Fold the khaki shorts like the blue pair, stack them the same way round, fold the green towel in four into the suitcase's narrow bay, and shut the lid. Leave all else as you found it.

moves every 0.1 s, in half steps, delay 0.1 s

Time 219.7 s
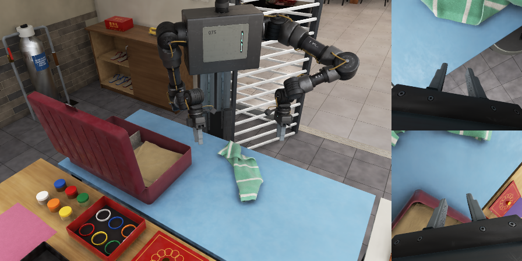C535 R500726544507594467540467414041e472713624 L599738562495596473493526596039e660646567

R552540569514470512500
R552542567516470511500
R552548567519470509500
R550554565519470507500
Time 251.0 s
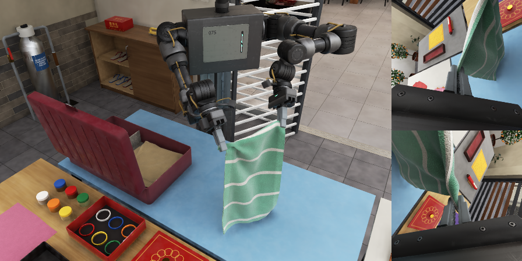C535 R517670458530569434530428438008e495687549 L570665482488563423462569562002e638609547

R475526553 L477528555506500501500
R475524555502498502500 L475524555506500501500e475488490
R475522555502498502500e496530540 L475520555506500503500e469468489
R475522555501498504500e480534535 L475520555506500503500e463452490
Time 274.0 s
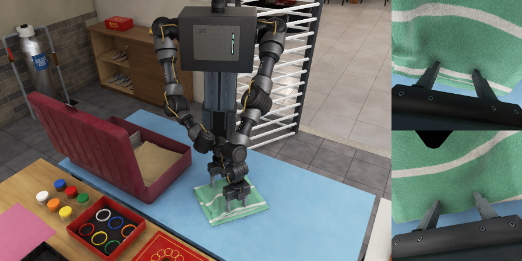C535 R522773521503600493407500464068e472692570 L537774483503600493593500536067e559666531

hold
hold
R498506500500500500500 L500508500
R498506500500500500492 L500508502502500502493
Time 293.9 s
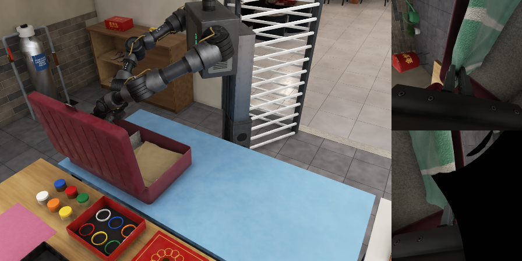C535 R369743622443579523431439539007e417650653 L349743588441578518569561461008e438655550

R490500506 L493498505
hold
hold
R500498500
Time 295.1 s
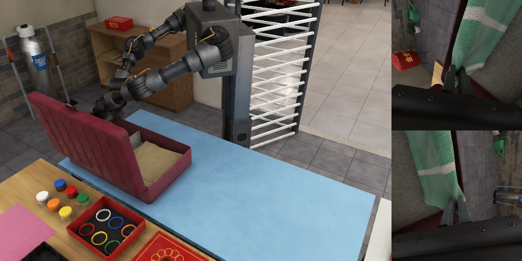C535 R367743623442579522431439539007e416650655 L348743588440578517569561461008e437655552

hold
hold
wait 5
R500494500502502502500 L498494502502500502500
R500488500502504502500 L495488503502502502500
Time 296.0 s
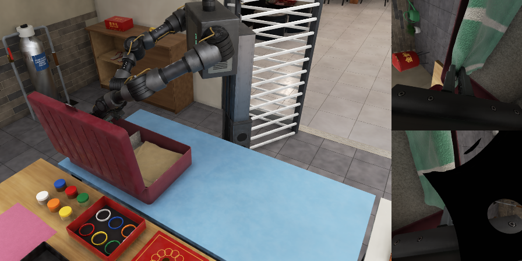C535 R367743623442578523432438539007e416650655 L348742589440578518569562461008e437655552

R498482502503506503500 L492484507503506505500
R497482503503506505500 L490484508503508505500
R497486503503508505500 L490488510503508505500
R497490503501510504500 L488490510502508502500
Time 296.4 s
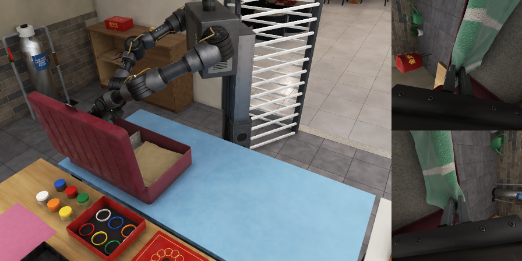C535 R367739623442577526434436541007e417649653 L346739590439576522565564459008e437654551

R497494503502508502500 L490494508502508502500
R498498502502506502500 L490496506502506502500
L495498503
hold
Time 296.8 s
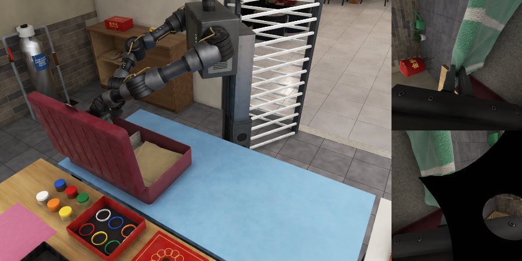C535 R366739623442576529437436543007e418650650 L344739591439576525563565457008e436654554

hold
hold
R500498502
hold
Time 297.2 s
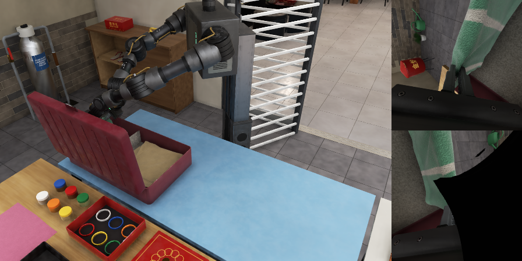C535 R366739623442576529437436543007e418650651 L344739591439576525563565457008e436654554

hold
hold
hold
hold
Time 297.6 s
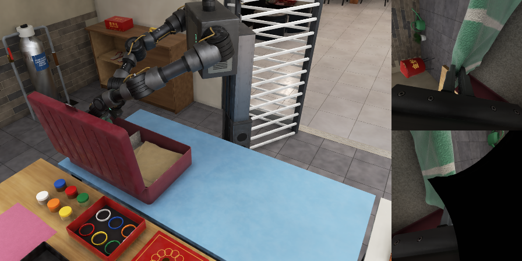C535 R366739624442576529437436543007e418650651 L344739591439576525563565457008e436654554

hold
hold
hold
hold
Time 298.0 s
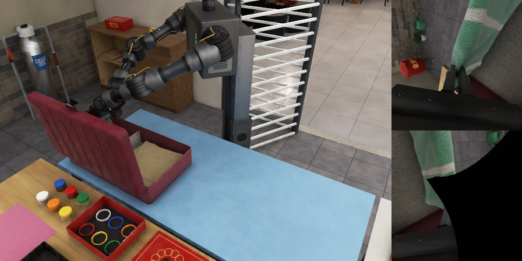C535 R366739624442576529437436543007e418650651 L344739591439576525563565457008e436654554

hold
hold
hold
hold
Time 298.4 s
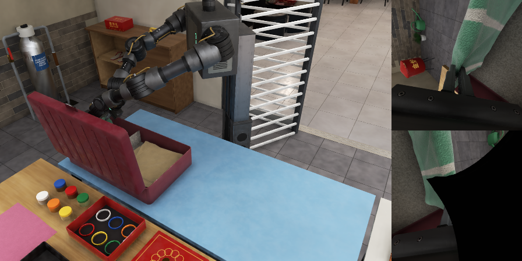C535 R366739624442576529437436543007e418650651 L344739591439576525563565457008e436654554

hold
hold
hold
hold
R502508500 L500508500498502500500
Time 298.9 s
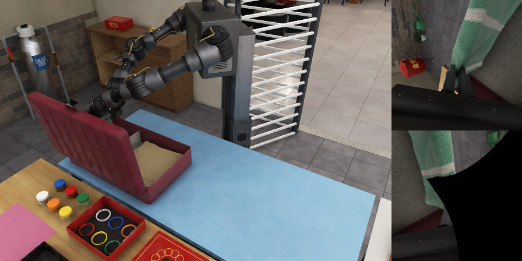C535 R366739624442576529437436543007e418650651 L344739591439576525563565457008e436654554

R502518500498502500500 L502518498
R507524497497502497500 L505526497496502499500
R510526494497504497500 L508526493497504497500
R519524486497504497500 L515524489497504495500
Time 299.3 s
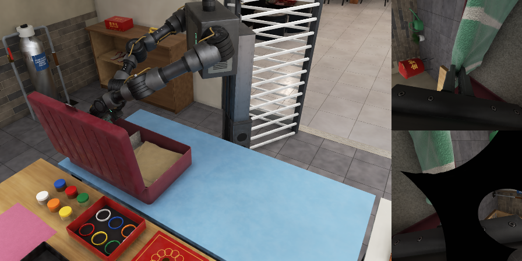C535 R367743623444578529436437545007e420653650 L345743591441577524564563455008e437657557

R529518480497504497500 L522520482497504495500
R534516477495504495500 L527516481495504495500
R531516478493504492500 L527514481493504494500
R529516480493504492500 L524516483493504494500
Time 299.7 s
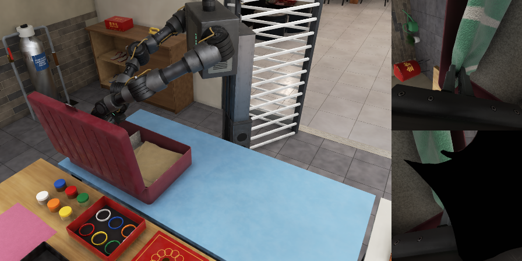C535 R373747619448581528435441548007e423655647 L350747587445580523565559452008e438657553

R529518482493504492500 L525518481493504492500
R529520482493504492500 L527520481493504492500
R527520481493502492500 L526518483495502493500
R527522479493502492500 L526522483495502493500
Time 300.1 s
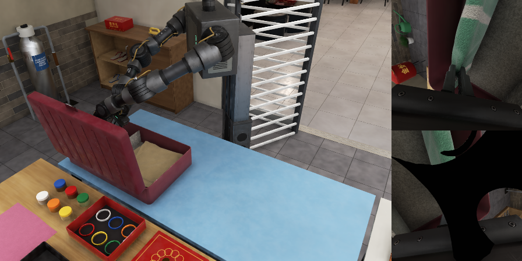C535 R379751615452584525433447552007e425657646 L355751584449584521567554448008e438657550

R527524481493502492500 L525524481493502492500
R524526483493502492500 L522526482493502492500
R524526483493502492500 L522526484493502492500
R524526483494502490500 L524526485492502490500
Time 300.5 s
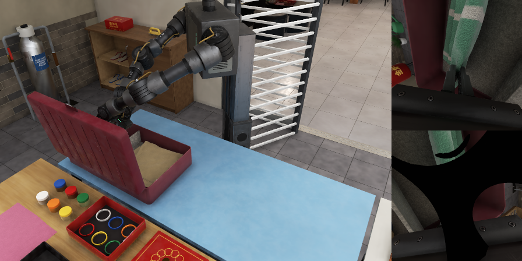C535 R384756611457587522431452554007e428660644 L359756580454587518569548446008e439659550

R524526485492500490500 L524526485492500490500
R522528484492500490500 L524528485492500490500
R524530485492500490500 L524530485492500490500
R522526484493500492500 L519524486493500492500
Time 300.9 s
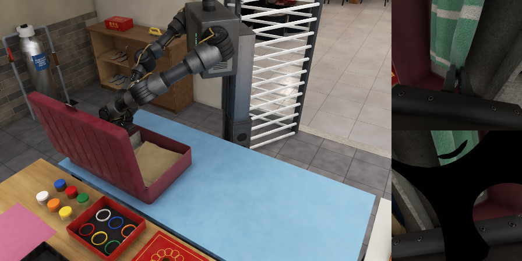C535 R388762608463591518428459557007e431663643 L364762577460590514571541443008e440661552

R519520486493500492500 L517520487493500492500
R515516489495500495500 L515516489495500493500
R510510494497500495500 L511512494497500495500
R505506497 L507506495
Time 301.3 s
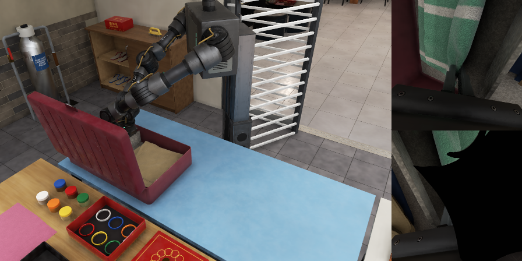C535 R391765606466593515427464558007e433665642 L367765575463592511573536442008e440663554

hold
hold
hold
R504500499495498495500 L505500497495498495500
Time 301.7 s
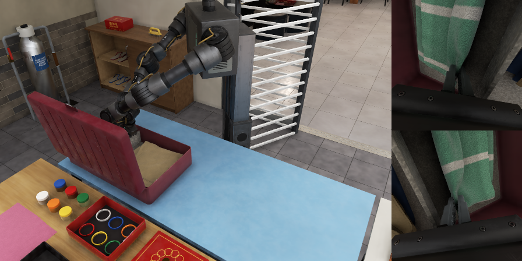C535 R392766605467593515427464558007e434666641 L367766574463592511573536442008e440663553

R507502497492498490500 L510500494492498490500
R507502495488498487500 L511500494491498486500
R507502495490498488500 L511500496490496488500
R505500497494498490500 L509500496493496492500
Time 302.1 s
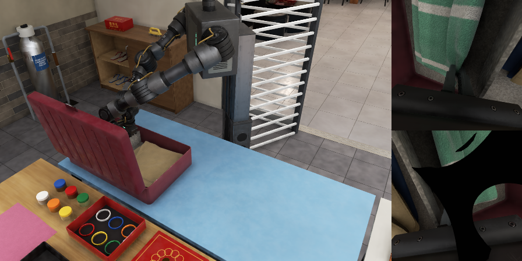C535 R393766605473596509424472558007e429665646 L369766573470595505577528442008e439662559

L505500497
L501498496498500498500
hold
hold
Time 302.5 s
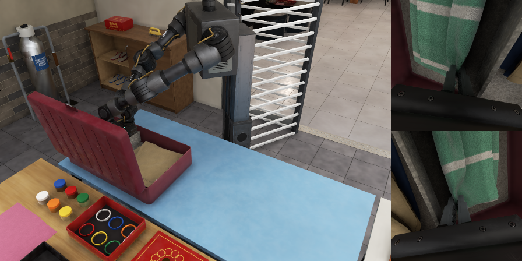C535 R393766604474596508423474558007e429665646 L369766573471596504577526442008e439662561

L502500502
hold
hold
R500500502500500500510 L500500502500500500504
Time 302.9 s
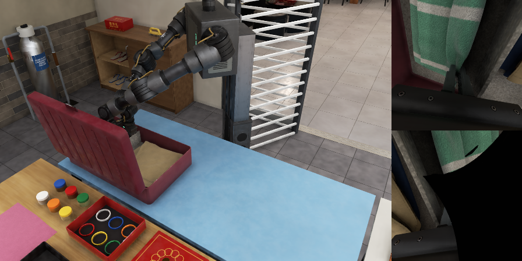C535 R393766604474596508423474558007e429665646 L370766573471596504577526442008e439663561

R495500503500500500517 L497500503500500500516
R492500507 L494498507
R492500507 L492498507500500500500
hold
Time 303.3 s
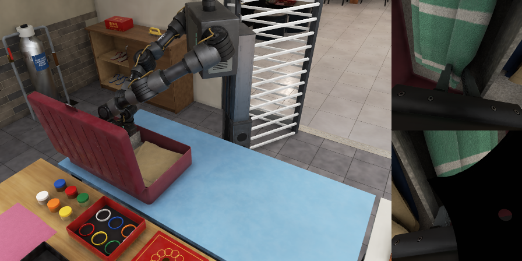C535 R392766605474596508423474558024e429665647 L368766574471596504577526442024e439663564

L500500502
hold
hold
hold
